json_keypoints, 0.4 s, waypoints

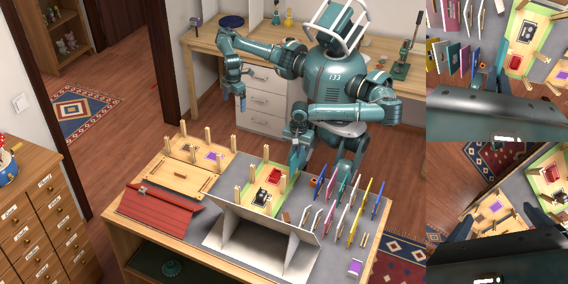R 400 -257 296, 0 0 -100, 18 98 0, 110. L 461 123 257, 0 0 -100, 25 -97 0, 5. Base. Camera 1546 820 1419, -52 -56 -65, -69 72 -6
{"right": {"points": [400.1, -257.9, 416.2, 388.5, -321.3, 296.0, 411.3, -193.3, 296.5]}, "left": {"points": [460.8, 123.1, 376.5, 463.7, 111.2, 256.5, 457.5, 135.5, 256.5]}, "base": [0.0, 0.0, 0.000]}

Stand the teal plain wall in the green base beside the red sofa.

{"right": {"points": [400.1, -257.8, 416.2, 388.5, -321.2, 295.9, 411.3, -193.2, 296.6]}, "left": {"points": [456.8, -42.2, 375.5, 459.2, -52.1, 255.5, 454.3, -32.7, 255.5]}}
